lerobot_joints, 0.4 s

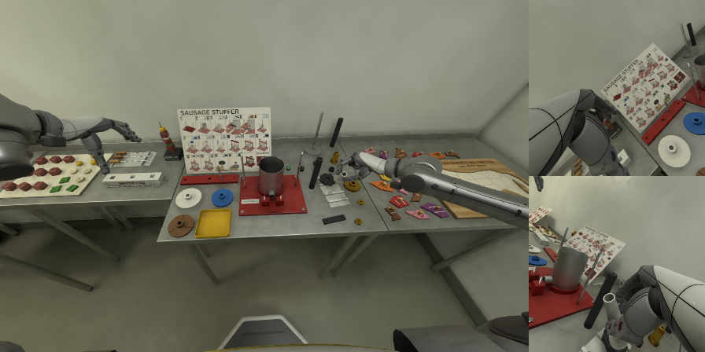R joints 20 80 -37 118 84 -16 3, 598 -333 143, 22 39 -89, 78 47 41, 17, tips 16 33 134, 26 66 135, 7 67 135, -11 47 61. L joints 40 105 -43 135 63 -39 50, 555 379 315, 17 -5 -98, -95 25 -17, 104, tips 9 10 133, 25 -112 135, 6 -113 135, -11 -113 131. Torso joints 798. Base. Head -3 46. Camera 134 -4 638, 69 -4 -72, -5 -100 0
{"right_j1.pos": 20.4, "right_j2.pos": 80.4, "right_j3.pos": -37.2, "right_j4.pos": 117.5, "right_j5.pos": 84.0, "right_j6.pos": -16.5, "right_j7.pos": 2.5, "right_grip.pos": 16, "right_thumb_x.pos": 15.7, "right_thumb_y.pos": 33.2, "right_thumb_z.pos": 134.1, "right_index_x.pos": 26.1, "right_index_y.pos": 65.7, "right_index_z.pos": 135.0, "right_middle_x.pos": 6.7, "right_middle_y.pos": 66.9, "right_middle_z.pos": 135.3, "right_ring_x.pos": -11.2, "right_ring_y.pos": 46.7, "right_ring_z.pos": 60.6, "left_j1.pos": 40.4, "left_j2.pos": 105.0, "left_j3.pos": -43.3, "left_j4.pos": 135.1, "left_j5.pos": 63.5, "left_j6.pos": -39.3, "left_j7.pos": 50.3, "left_grip.pos": 100, "left_thumb_x.pos": 8.8, "left_thumb_y.pos": 9.9, "left_thumb_z.pos": 133.1, "left_index_x.pos": 24.9, "left_index_y.pos": -112.4, "left_index_z.pos": 134.9, "left_middle_x.pos": 6.5, "left_middle_y.pos": -112.6, "left_middle_z.pos": 135.3, "left_ring_x.pos": -11.3, "left_ring_y.pos": -113.2, "left_ring_z.pos": 131.3, "t1.pos": 798.2, "forward.pos": 0.0, "left.pos": 0.0, "turn_left.pos": 0.0, "pan.pos": -3.1, "tilt.pos": 46.0}

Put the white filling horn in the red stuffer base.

{"right_j1.pos": 11.7, "right_j2.pos": 74.1, "right_j3.pos": -32.5, "right_j4.pos": 127.9, "right_j5.pos": 54.2, "right_j6.pos": -19.4, "right_j7.pos": 8.6, "right_grip.pos": 2, "right_thumb_x.pos": 17.4, "right_thumb_y.pos": 52.7, "right_thumb_z.pos": 127.7, "right_index_x.pos": 24.5, "right_index_y.pos": 56.7, "right_index_z.pos": 132.1, "right_middle_x.pos": 5.9, "right_middle_y.pos": 57.2, "right_middle_z.pos": 131.7, "right_ring_x.pos": -11.2, "right_ring_y.pos": 46.0, "right_ring_z.pos": 60.6, "left_j1.pos": 40.4, "left_j2.pos": 105.0, "left_j3.pos": -43.3, "left_j4.pos": 135.0, "left_j5.pos": 63.4, "left_j6.pos": -39.3, "left_j7.pos": 50.3, "left_grip.pos": 100, "left_thumb_x.pos": 8.8, "left_thumb_y.pos": 9.9, "left_thumb_z.pos": 133.1, "left_index_x.pos": 24.9, "left_index_y.pos": -112.4, "left_index_z.pos": 134.9, "left_middle_x.pos": 6.5, "left_middle_y.pos": -112.6, "left_middle_z.pos": 135.3, "left_ring_x.pos": -11.3, "left_ring_y.pos": -113.2, "left_ring_z.pos": 131.3, "t1.pos": 798.1, "forward.pos": 0.1, "left.pos": 0.1, "turn_left.pos": 0.0, "pan.pos": -3.1, "tilt.pos": 46.0}
